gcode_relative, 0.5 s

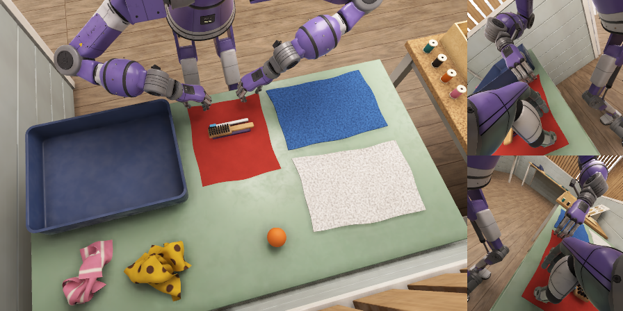R 282 -109 37, 0 1 -100, 1 100 1, 38, tips 15 21 124, 21 73 125, 4 74 125, -13 74 122. L 283 99 38, 0 -1 -100, 0 100 -1, 38, tips 15 -20 125, 21 -74 125, 4 -74 126, -13 -74 121. Base. Camera 899 -130 1040, -36 10 -93, 25 97 1

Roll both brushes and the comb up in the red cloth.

T1 G91 G1 X0.1 Y-0.9 Z-20.4 A0.7 B0.0 C0.0 S37.8
T2 G91 G1 X1.9 Y0.3 Z-19.3 A-0.5 B0.0 C0.0 S38.7
